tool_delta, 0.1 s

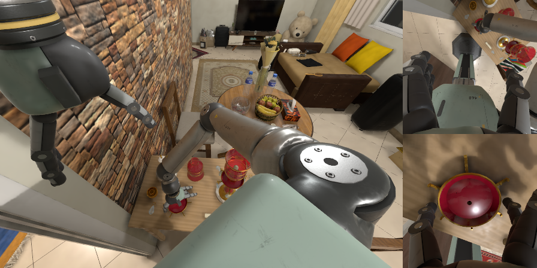R -128 835 263, 0 100 1, 83 -1 56, 120, tips 0 -71 146, 23 102 129, 0 67 148, -23 102 129. L -156 188 156, 0 100 0, 78 0 63, 126, tips 0 76 145, 23 -74 147, 0 -74 147, -23 -74 147. Base. Camera 859, 0 74 67, 100 0 0

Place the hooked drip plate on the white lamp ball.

R500500504500500500501t500499499i500500500m500503499r500500500 L500500500500500500500 B500500500
